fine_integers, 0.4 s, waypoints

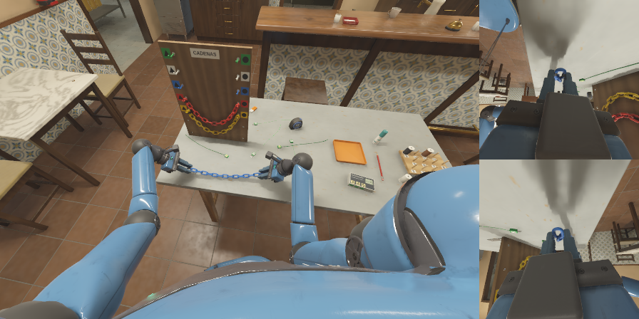R 494 -211 58, 35 52 -78, -89 44 -11, 20. L 601 123 58, -8 -62 -78, 96 -26 11, 20. Base. Camera 102 -16 782, 56 -13 -82, -22 -98 0
49405,-21132,5785,-13535,20983,3408,1978,60133,12284,5832,20788,15279,-6271,1976,0,0,0

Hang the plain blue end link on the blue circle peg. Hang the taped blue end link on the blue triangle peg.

53474,-19086,14415,-16655,18375,-779,0,64047,12909,14754,22499,11232,-2595,34,-5,-2,-3
